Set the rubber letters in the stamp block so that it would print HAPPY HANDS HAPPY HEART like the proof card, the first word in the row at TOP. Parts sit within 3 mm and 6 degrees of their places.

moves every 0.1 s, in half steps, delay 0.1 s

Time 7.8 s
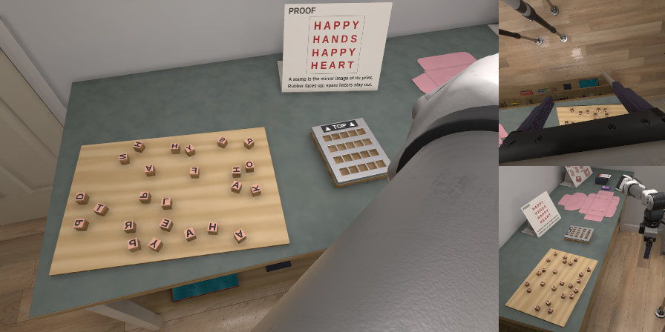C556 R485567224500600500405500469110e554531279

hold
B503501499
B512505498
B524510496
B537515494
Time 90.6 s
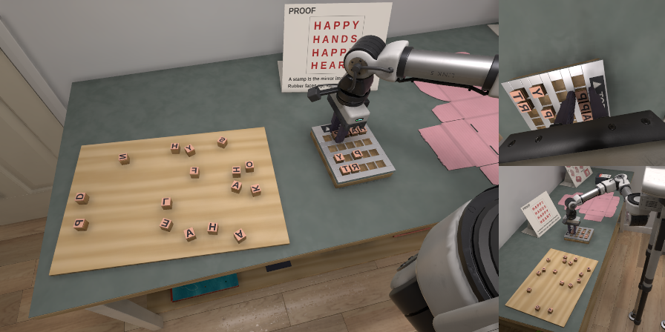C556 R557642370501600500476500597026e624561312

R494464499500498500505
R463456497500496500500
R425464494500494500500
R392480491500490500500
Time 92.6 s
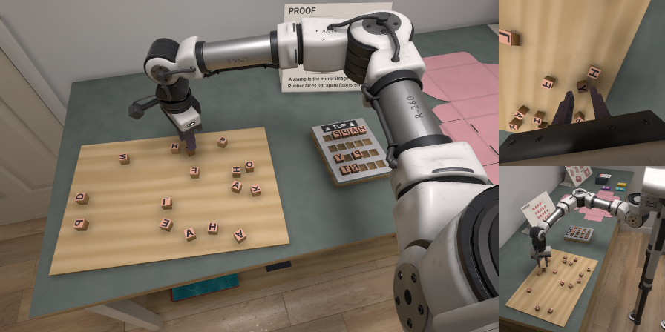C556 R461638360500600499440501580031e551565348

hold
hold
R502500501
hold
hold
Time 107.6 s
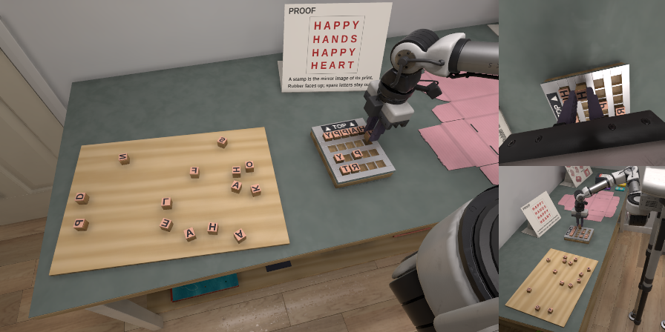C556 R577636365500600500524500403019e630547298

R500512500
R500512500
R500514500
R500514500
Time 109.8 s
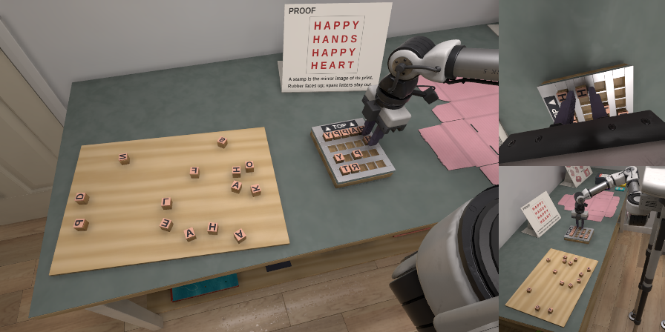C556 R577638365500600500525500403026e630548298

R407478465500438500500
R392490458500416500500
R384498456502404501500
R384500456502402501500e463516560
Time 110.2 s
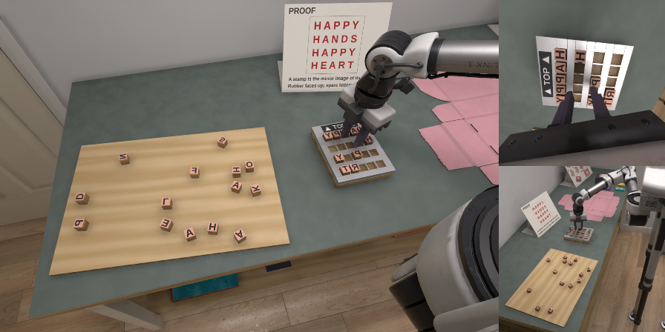C556 R560633359500600500561500421031e626545304

R384500456500400500500
R384500456499400502500
R384500456499400502500
R386500457500402500500
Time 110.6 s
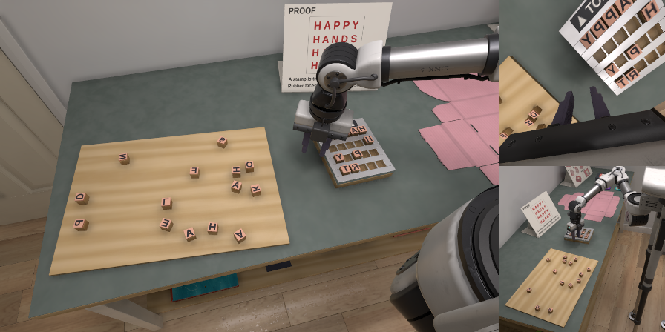C556 R535633349500600501598500481031e616547317

R386500457500402500500
R386500457499400502500
R390504459499400502500
R398508461499404502500
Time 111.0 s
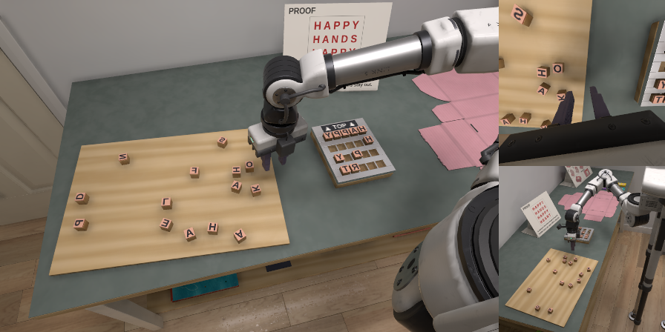C556 R511633340500600500586500550031e599550332

R419518469500416500500
R443524479502434501500
R470524487501462503500
R489516496499486502500
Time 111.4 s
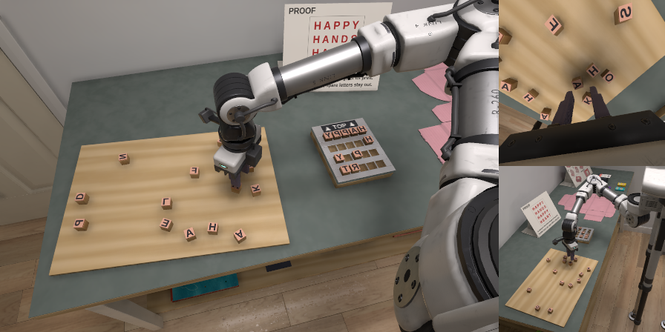C556 R494637333501600500542499591031e581554342

R498508499
hold
hold
R500500500
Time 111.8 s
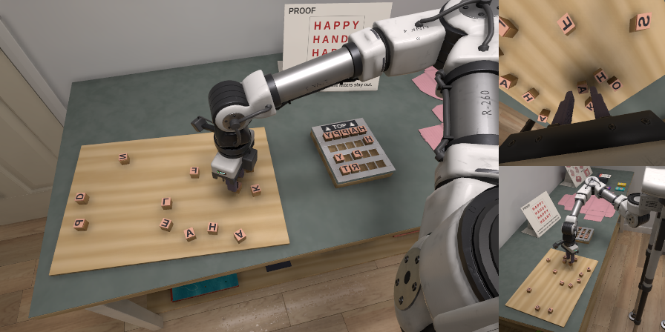C556 R493639332500600500536500593031e580556343

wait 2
R501508503
R501516503
R501520503
R501520503
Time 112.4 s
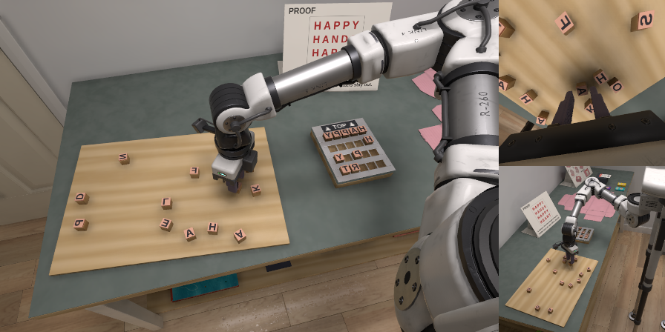C556 R493641332500600500536500593031e580557343

R499518502
R500514500
R500508500
R500504500
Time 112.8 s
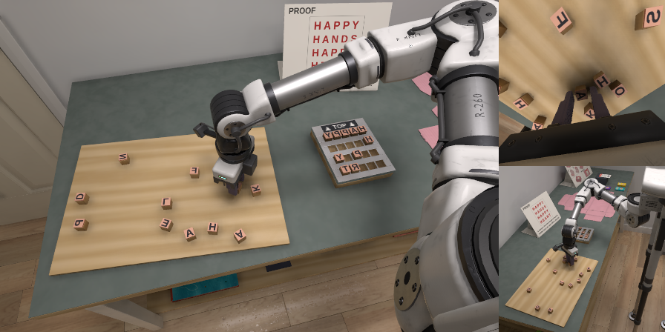C556 R493645333500600500536500593031e579559343

hold
hold
R500500500500500500469
hold
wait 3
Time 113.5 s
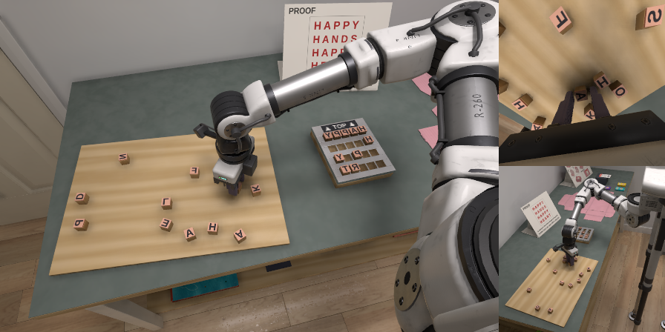C556 R493645333500600500536500593031e579559343

hold
hold
hold
R500484500
R503466499
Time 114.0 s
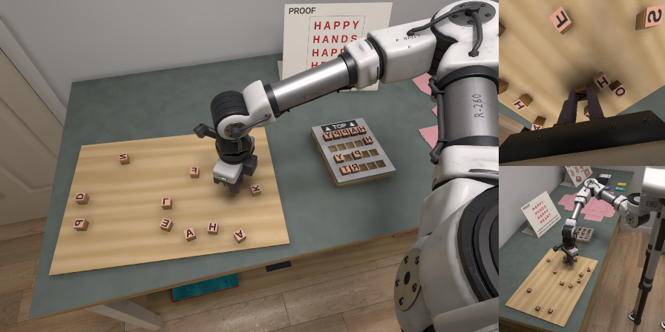C556 R493645333500600500536500593019e579559343

R519448507500498500500
R541442517500494500500
R572456528500488500500
R597476536500480500500
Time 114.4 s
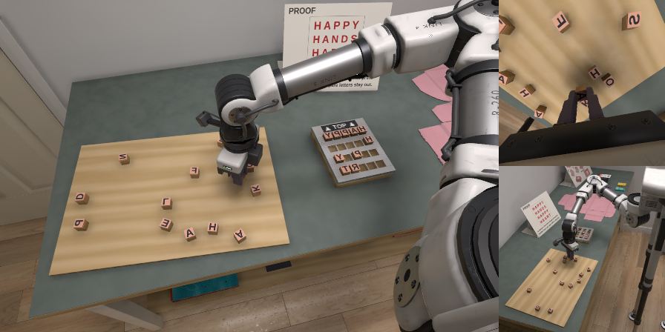C556 R497635334500600500535500594019e585553340

R609492543500476500500e607502439
R609498543500476500500e598502434
R609500543500476500500e588502431
R612500542501476498500
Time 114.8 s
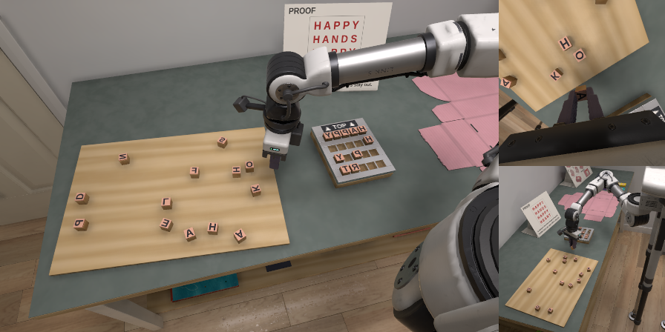C556 R518632343499600500520500598019e606552328

R611500544500476500500
R611502544500474500500
R609502543500474500500
R610502541501474498500
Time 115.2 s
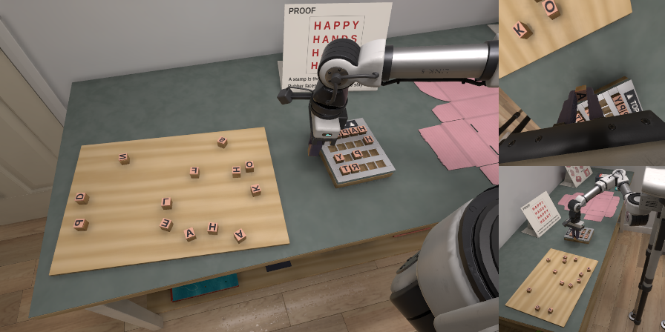C556 R541632352499600500502500600019e621552313

R606502541501476498500
R598504538501476498500
R579508532500478500500
R559512522500482500500
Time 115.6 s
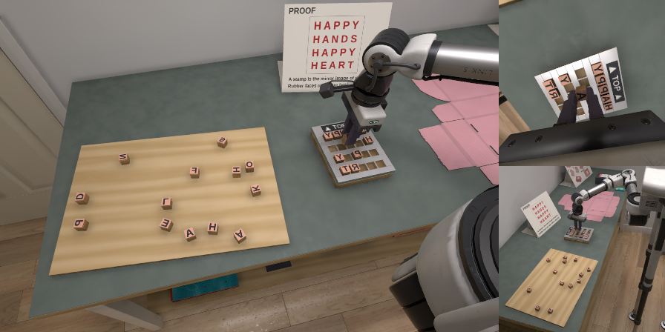C556 R563633361500600500484500599019e629553301

R534512513
R515510506501496498500
R503506502
hold
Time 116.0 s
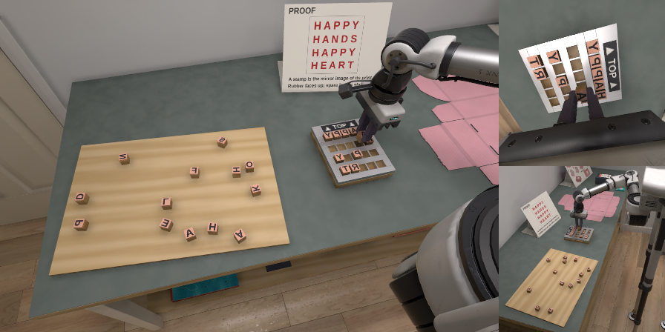C556 R572635364500600500476500597019e631555298

hold
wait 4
R500506500
R497510501498502499500
R497514501
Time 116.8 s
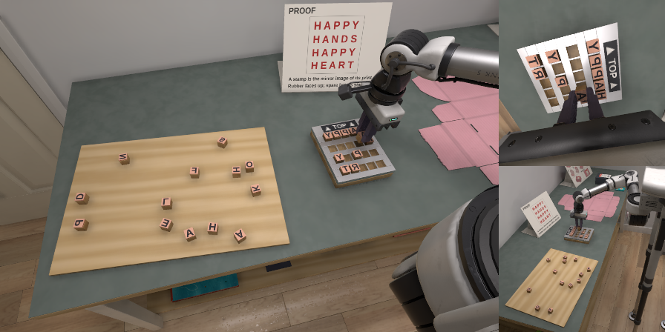C556 R572636364500600500476500597019e631555299

R500514500
R500512500
R500510500
R500512500
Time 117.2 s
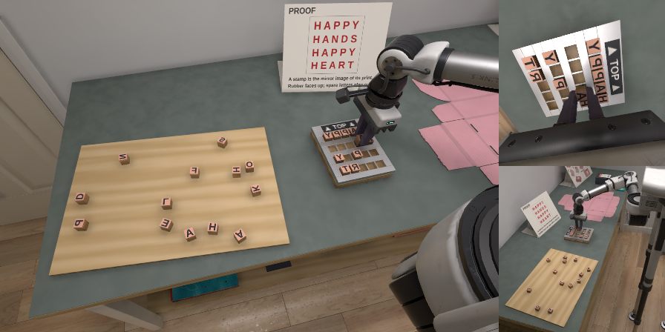C556 R571639364501600499477501597019e631557300

R500514500
R500512500
R500510500
hold
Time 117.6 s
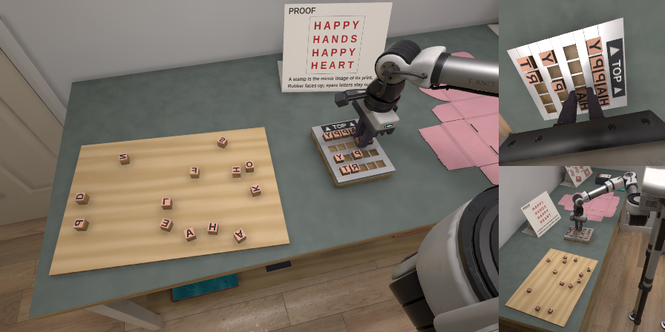C556 R571641364501600499477501597019e631558300

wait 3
R500502500500500500510
R500502500500500500507
hold
hold
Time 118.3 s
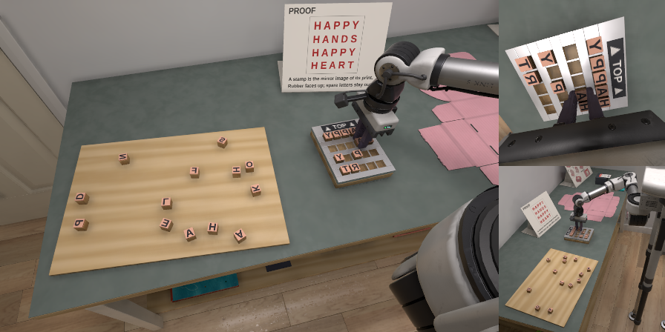C556 R571642364501600499477501597024e631558300

hold
hold
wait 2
R498480499
R494462499500500500505
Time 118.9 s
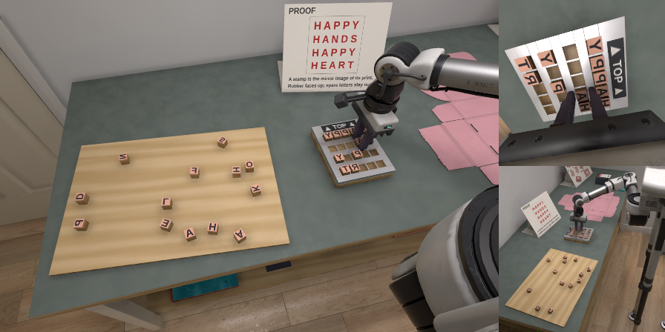C556 R571642364501600499477501597026e631558300

R462458499500504500500
R424466495500512500500
R390480494500522500500
R377492493500530500500
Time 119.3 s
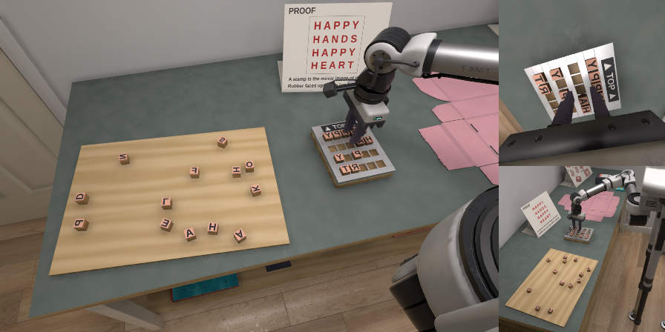C556 R561634363501600499482501598031e628554304

R371498492500538500500
R371500492500542500500e426506584
R371500492500542500500
R372500493500542500500
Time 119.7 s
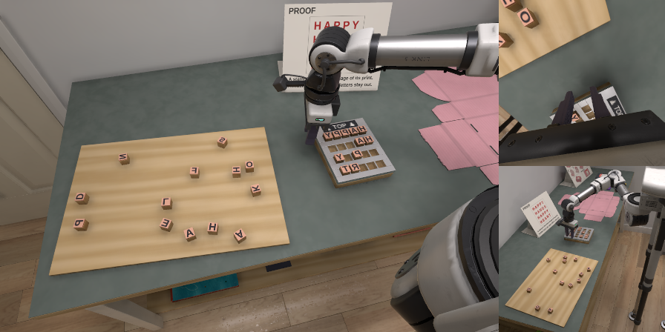C556 R534633361501600499509501600031e615553320

R372500493500544500500
R371500492502544501500
R371500492502544501500
R372500493502542501500
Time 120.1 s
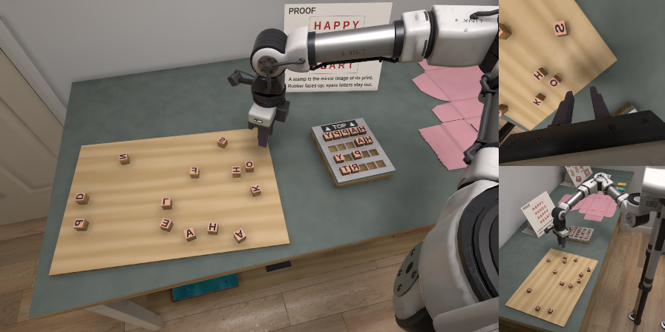C556 R507633359501600500540500592031e595554336

R372500493500542500500
R371500492500544500500
R371500492502544501500
R372502493502542501500
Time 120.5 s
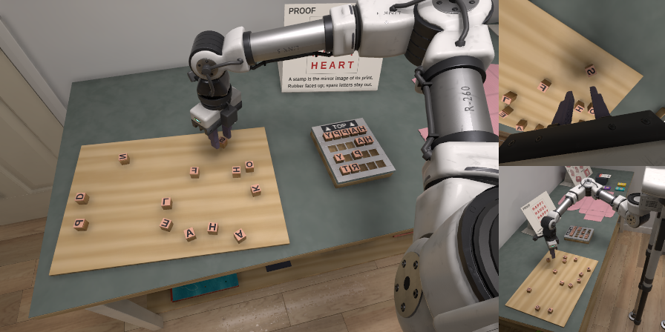C556 R480633357501600499566500575031e571555345

R372500493500542500500
R372500493500544500500
R370500494502544501500
R371500495502542501500
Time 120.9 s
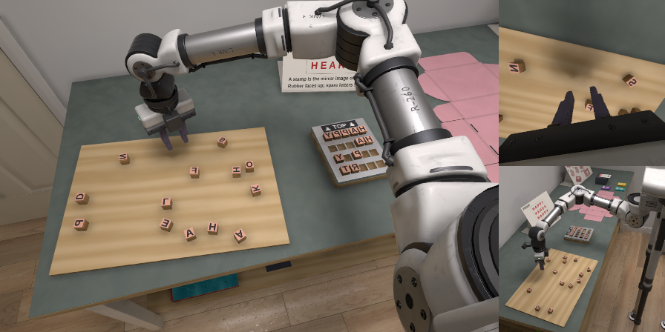C556 R453633355501600499586500551031e545557347

R374504494502538501500
R383508495502534501500
R405518496502524501500
R429526498502514501500
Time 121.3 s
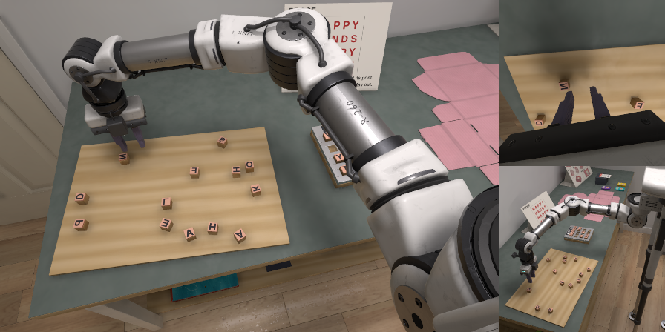C556 R427634353501600499596500527031e519561341

R462526501
R485518503
hold
R502502501
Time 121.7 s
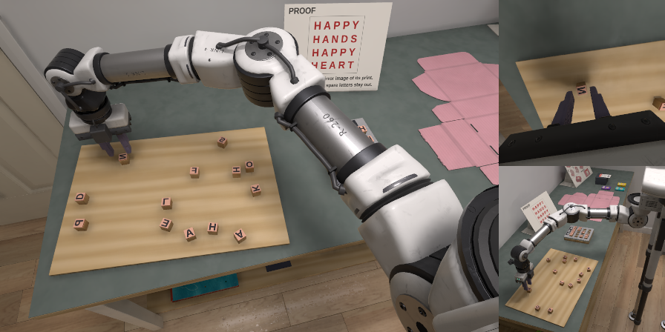C556 R420639353501600500597500523031e508566337

R502500501
hold
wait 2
R501508498
R501516498
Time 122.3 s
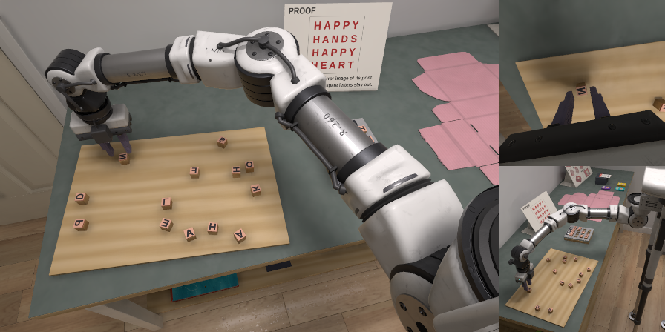C556 R420639353500600500597500523031e509566337

R501522498
R499520497
R499516497
R500512500
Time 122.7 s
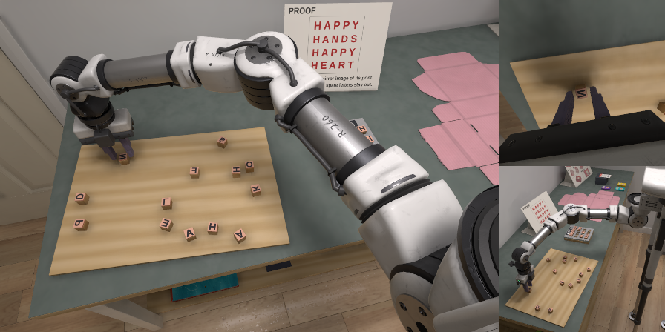C556 R420643353500600500597500523031e508567337

R500508500
R500506500
hold
hold
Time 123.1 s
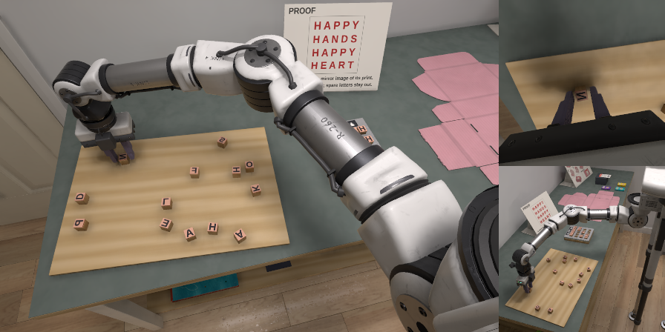C556 R420645352500600500597500523031e508569337

R500498500500500500469
hold
hold
hold
hold
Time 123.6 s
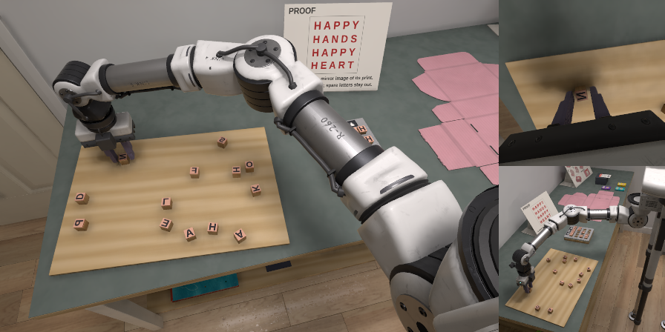C556 R420645352500600500597500523031e508568337

hold
hold
hold
R500482500
R504462500
